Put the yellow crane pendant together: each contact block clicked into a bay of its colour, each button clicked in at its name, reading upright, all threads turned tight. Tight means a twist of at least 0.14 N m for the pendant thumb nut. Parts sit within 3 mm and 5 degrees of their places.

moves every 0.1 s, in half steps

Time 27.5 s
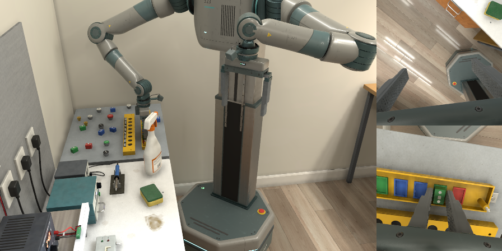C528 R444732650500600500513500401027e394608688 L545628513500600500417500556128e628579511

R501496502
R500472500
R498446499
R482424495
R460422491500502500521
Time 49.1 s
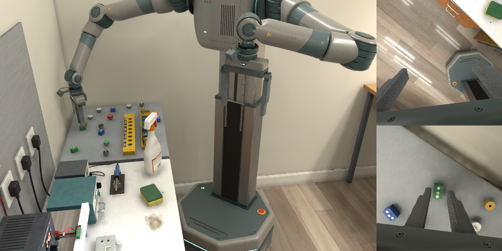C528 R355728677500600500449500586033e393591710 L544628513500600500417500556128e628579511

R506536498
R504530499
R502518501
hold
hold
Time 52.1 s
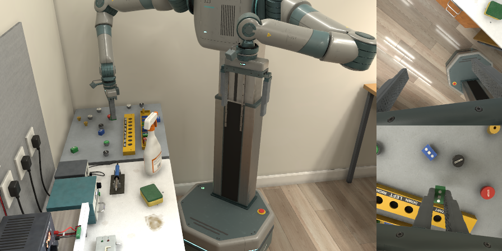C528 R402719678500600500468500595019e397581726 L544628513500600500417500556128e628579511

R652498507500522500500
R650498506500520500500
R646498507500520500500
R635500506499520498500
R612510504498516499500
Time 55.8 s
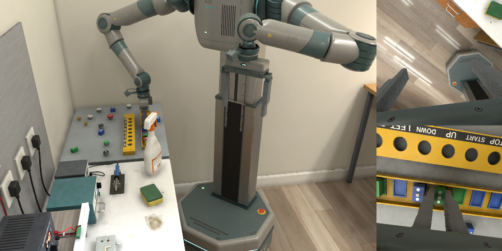C528 R440733680500600500487500599019e399602717 L545629513500600500417500556128e627580511

R501492502
hold
hold
hold
R501492502499500498510
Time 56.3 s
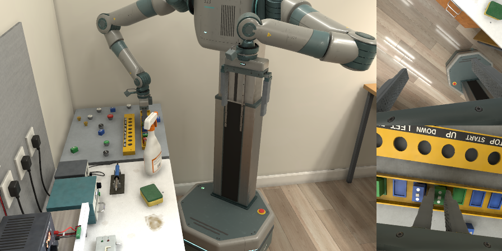C528 R440733680500600500487500599024e399602717 L545628513500600500417500556128e628579511

R501492502499500498508
hold
R502500501500500500500
R501486502
R501460502
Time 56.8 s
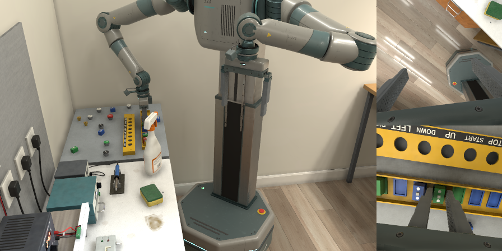C528 R440731680500600500487500599027e399601717 L544628513500600500417500556128e627579511

R491432498500494500500
R473416493500484500500
R441426484500468500521
R410454477500450500500
R384482468500436500500
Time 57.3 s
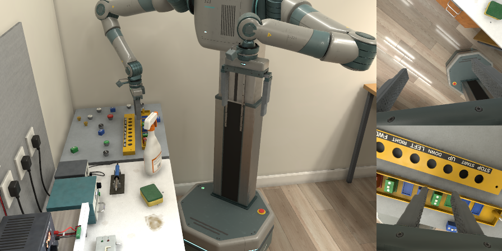C528 R429718677500600500467500594048e397588723 L545628513500600500417500556128e627579511

R368496464500430500500e488468489
R364500463500426500500e486474481
R362498464498426501500
R364498463498426501500
R366498464499426502500
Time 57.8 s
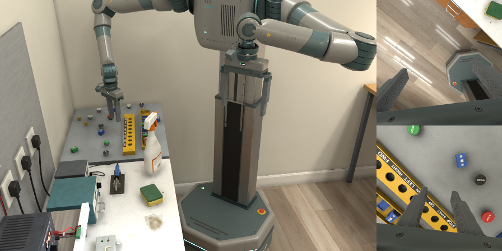C528 R400718669501600500423501564048e395582721 L544628513500600500417500556128e627579511

R380504467501432502500
R405516474501446502500
R436530481501462502500
R467546493
R489548499
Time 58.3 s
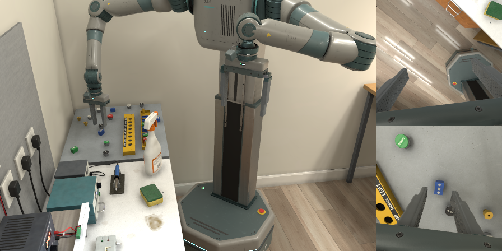C528 R383724665500600500407500536048e392585713 L544629513500600500417500556128e628579511

R501532502
hold
hold
R502498499
hold
hold
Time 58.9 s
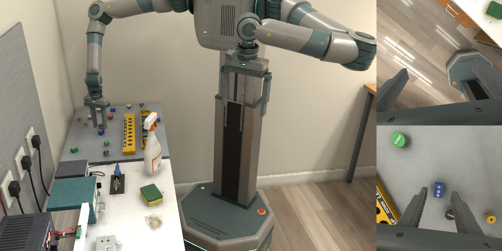C528 R383727665500600500407500536048e392588710 L544628513500600500417500556128e628579511

R502518499500498500485e496510480
R504534499e497524470
R504540499e496526466
R502532501
R502518501
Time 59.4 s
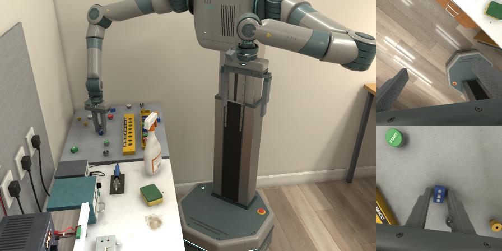C528 R383733664500600500406500535033e391591706 L544629513500600500417500556128e628580511

hold
hold
hold
hold
R502498499500498500467
hold
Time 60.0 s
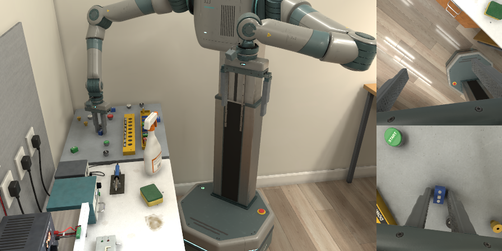C528 R383734664500600500406500535020e391592705 L544628513500600500417500556128e628579511

hold
hold
R502492501
R502468501
R504440501500502500500
R521422500500512500500
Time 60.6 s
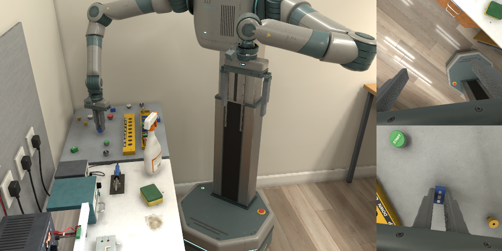C528 R383728664500600500406500535019e391589708 L544629513500600500417500556128e628580511

R546420499500524500500
R582442495500542500500
R613470494500556500500
R635492491500568500500
R645498490499574498500
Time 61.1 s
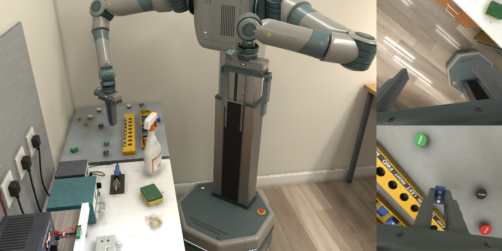C528 R403719663499600500425499566019e393585715 L545628513500600500417500556128e628580511

R649498489498576499500e504536486
R652498491498578499500e504544480
R648498492500576500500
R639500492499574498500
R615510493499560498500
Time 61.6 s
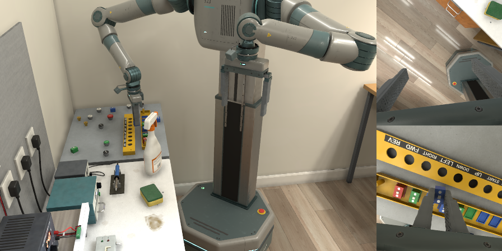C528 R432719661500600500466500594019e394595712 L545628513500600500417500556128e628579511

R586520495499546498500
R551520497500526500500
hold
hold
hold
hold
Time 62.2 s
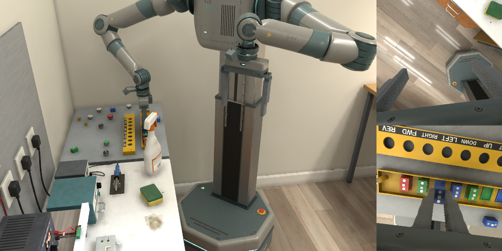C528 R443722660500600500486500599019e396603709 L545629513500600500417500556128e627579511

R501518504
R501536504
R501546504
R501542502e505524482
R500530500e504518484
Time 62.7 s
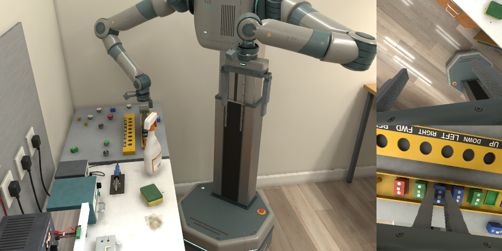C528 R443730660500600500486500599019e398607707 L545629513500600500417500556128e628579511

R501522502e502512487
R501520502e503512489
R502526501
R501528502500502500500
R501534504
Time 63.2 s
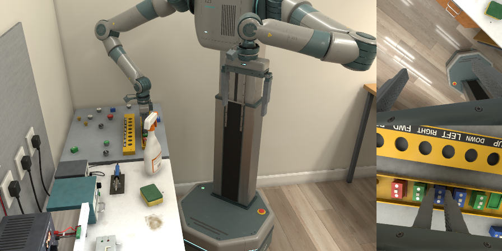C528 R443732660500600500486500599019e398609705 L545628513500600500417500556128e628579511

hold
hold
R501534504
hold
hold
R501522504
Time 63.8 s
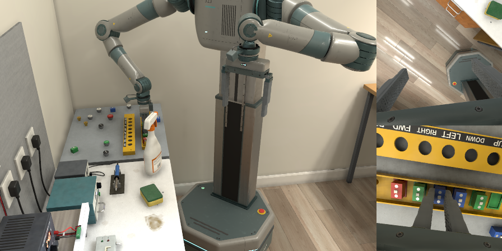C528 R443733660499600500486500599019e398609705 L545629513500600500417500556128e627580511

R501510504
R501502504
R501494504
R501492502
hold
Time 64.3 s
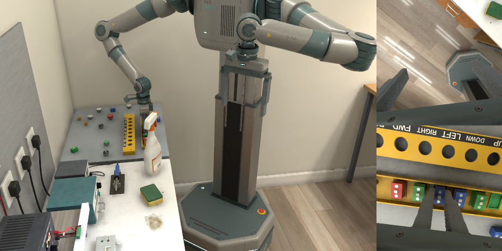C528 R443733660500600500486500599019e398610705 L544629513500600500417500556128e628580511

hold
hold
hold
R501492502500500500510
R501492502500500500508
hold
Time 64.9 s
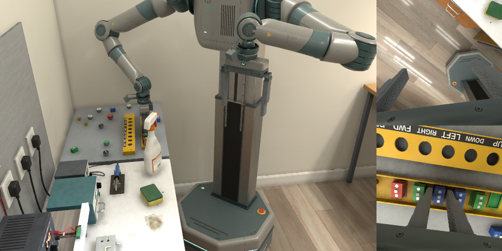C528 R443732660500600500486500599027e398609706 L545628513500600500417500556128e628579511

hold
R502496501
R502472501
R498446501
R484424494500496500500
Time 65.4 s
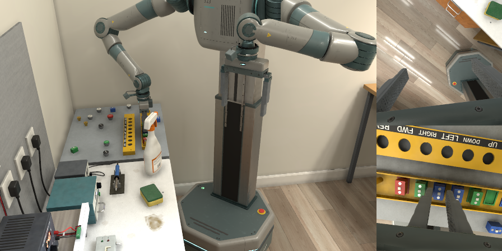C528 R443726660500600500486500599027e397607707 L544629513500600500417500556128e627579511

R462422484500490500521e479438514
R433444470500482500500e478440502
R408472456500476500500
R388492448500470500500
R379498442500466500500
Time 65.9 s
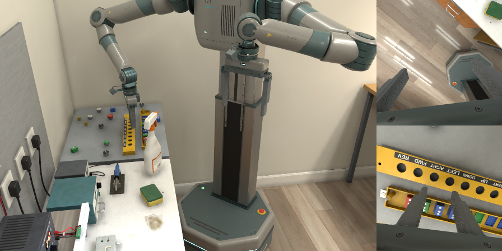C528 R426718652500600500471500596048e393596708 L545629513500600500417500556128e627579511

R374498441500466500500
R372498442500466500500
R372498442500466500500e485484456
R372498440498464501500e485488450
R372498440499464502500e486490446
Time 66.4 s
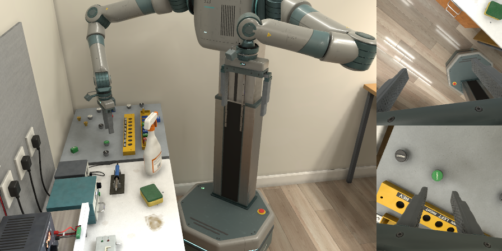C528 R397718639501600500447500585048e390591701 L545628513500600500417500556128e628579511

R374498441499466502500
R374498441501466502500
R374498441501466502500
R379496442500466500500
R388500448498468501500
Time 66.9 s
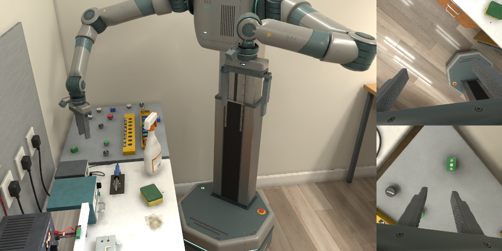C528 R370718626501600500428501569048e389592688 L544628513500600500417500556128e628579511

R409512460499474502500
R435526471499480502500
R464542486
R486550494e514538454
R498538501e509528468
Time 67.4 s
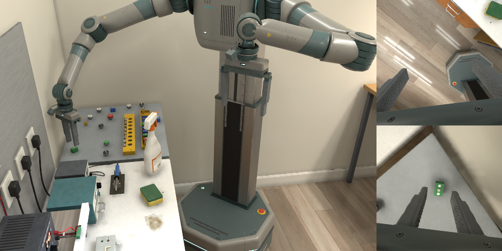C528 R359725621501600500421501561048e390600677 L544628513500600500417500556128e628579511

hold
R501502502501500502500
hold
hold
R502498499
hold
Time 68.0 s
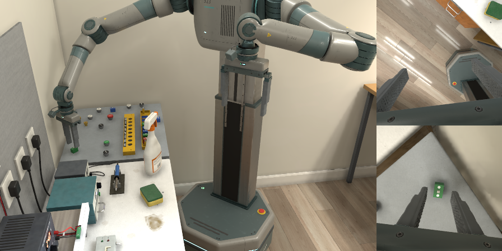C528 R359727621500600500421500561048e391601675 L545628513500600500417500556128e628579511

R502508499500500500485
R504526501
R504538501
R504536501
R501524502
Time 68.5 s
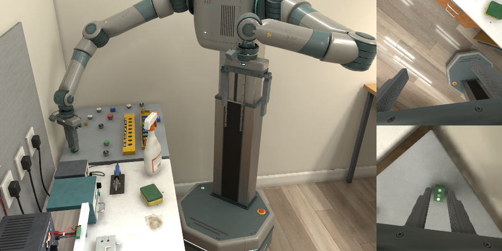C528 R359732621501600500421500561033e393605673 L545628513500600500417500556128e628579511

hold
hold
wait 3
R502496499
hold
hold
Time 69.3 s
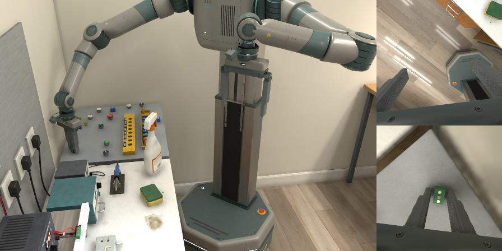C528 R359734621500600500421500561033e393606672 L544629513500600500417500556128e628579511

hold
R502498501500500500467
hold
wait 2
R502492501
R502468501
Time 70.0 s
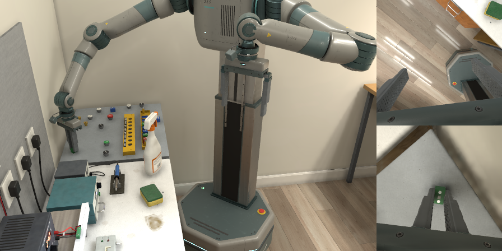C528 R359734621501600500421500561019e393606672 L545629513500600500417500556128e628579511

R503440503
R517420516500504500500
R539420532500510500500
R568442559500518500500e484440580
R592470579500526500500e492454586
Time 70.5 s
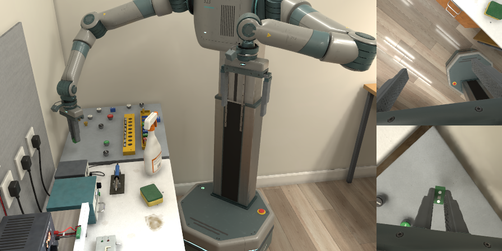C528 R364720625499600500424499565019e389595684 L544629513500600500417500556128e628579511

R611490594499530498500e500464590
R622498602499534498500
R623498605499534498500
R625498607499534498500
R625498605499534498500
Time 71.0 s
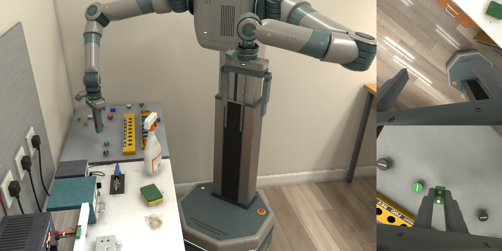C528 R389719647499600500441500581019e390589705 L544628513500600500417500556128e628580511

R625498605499536498500
R623498605499536498500
R624498607499536498500
R623498605499534498500e519490551
R625498605502534499500
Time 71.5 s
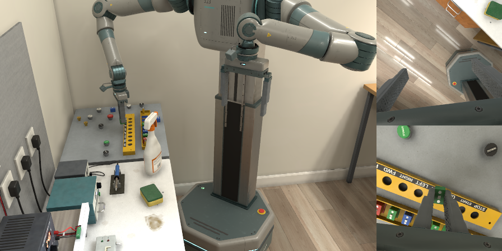C528 R415719670500600499464500593019e395586720 L544628513500600500417500556128e628580511

R619498600502534499500
R611500594500532500500
R590510578499526498500
R567520557499518498500
R538520530
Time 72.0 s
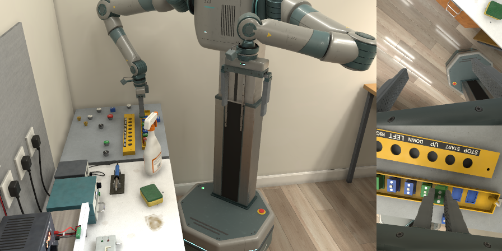C528 R437720688500600500485500599019e399588727 L545628513500600500417500556128e627579511

R517510514
R506502505500502500500
hold
hold
hold
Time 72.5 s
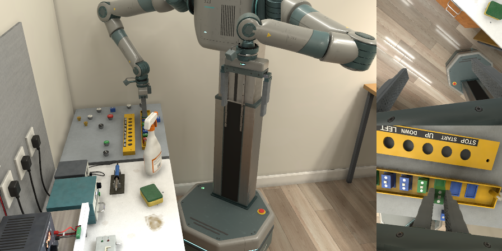C528 R439722690500600500487500599019e399589727 L545628513500600500417500556128e627579511

R500498500
hold
R500510500
R499528502
R499542502
R501544502
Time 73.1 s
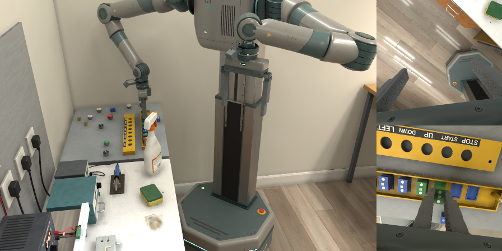C528 R439726690500600500487500599019e399592725 L545628513500600500417500556128e627579511

R501536502
R502526501
R500520500e499518484
R502522501e499520482
R502526501
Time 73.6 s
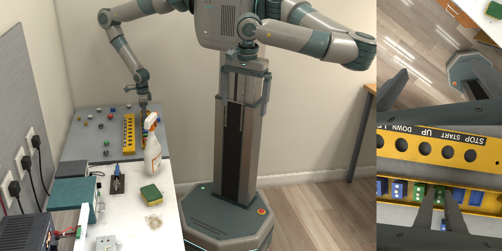C528 R439732690500600500487500599019e399597722 L545628513500600500417500556128e627579511

R501532502
R501534502
hold
R501534502500500500500
R501534502
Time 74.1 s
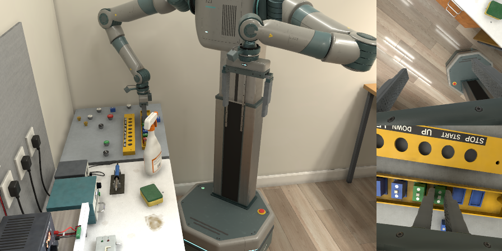C528 R439732690499600500487500599019e399597722 L545629513500600500417500556128e627580511

hold
hold
R501520502
R501508502
R501500502
R501492502
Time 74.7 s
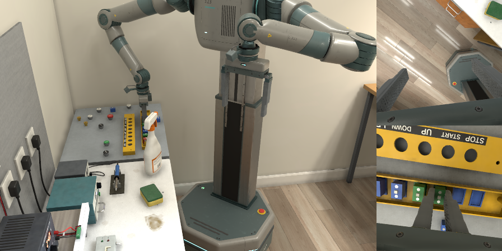C528 R439733690500600500487500599019e399598722 L545629513500600500417500556128e627580511

R501490502
hold
hold
hold
hold
R501490502500500500510
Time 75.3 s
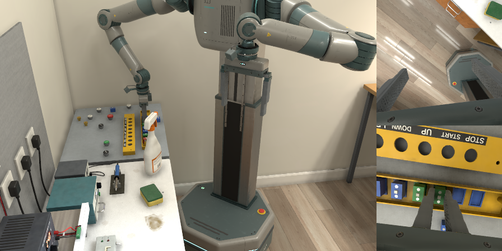C528 R439733690500600500487500599019e399598722 L544628513500600500417500556128e627579511

R501490502500500500508
hold
hold
R502496499
R500474500
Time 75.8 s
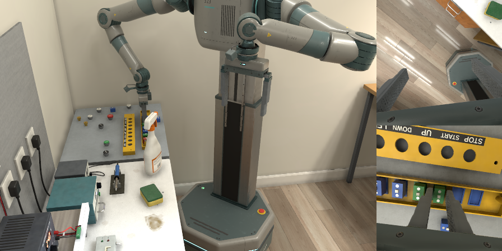C528 R439731690500600500487500599027e399596722 L545628513500600500417500556128e627579511

R502446501500498500500
R508426506500484500500
R515424510500466500521
R525446515500440500500
R535472519500418500500
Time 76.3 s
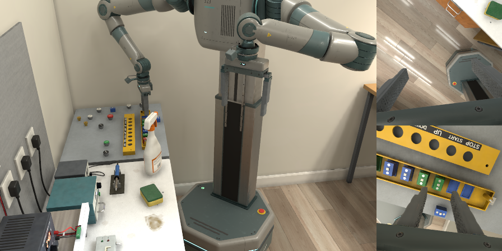C528 R441718691500600500464500593048e399587728 L545628513500600500417500556128e627580511

R542492523500400500500e496504493
R545498526500390500500
R547500526500386500500
R548500528500386500500
R546500528500390500500
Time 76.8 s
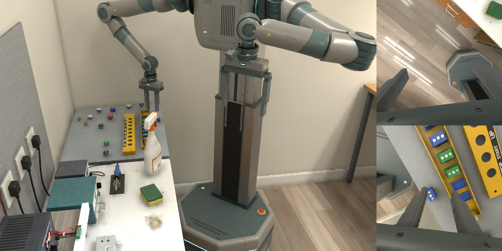C528 R451717696500600500407500537048e399589726 L544629513500600500417500556128e627579511

R543500527500396500500
R535512521500416500500e506526498
R525524515500438500500e509534495
R515534508500466500500e508536491
R507534504e505530488
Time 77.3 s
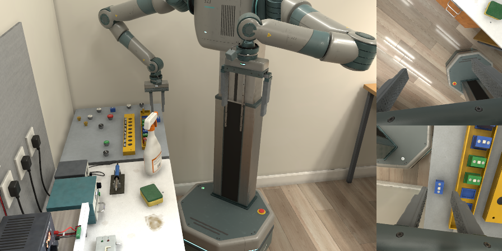C528 R457722700500600500401500487048e400595725 L545628513500600500417500556128e627579511

R502522501500496500500
hold
R500502500
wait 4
R501500502
hold
hold
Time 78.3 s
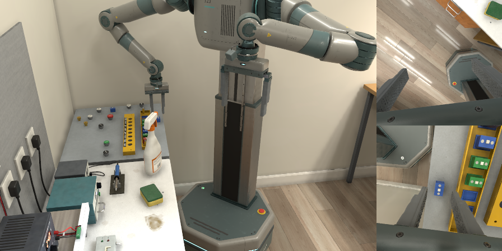C528 R457724700500600500401500486048e401598724 L545629513500600500417500556128e627579511

R502530501500500500485
R502554499
R502560499
R502544499
R501522502
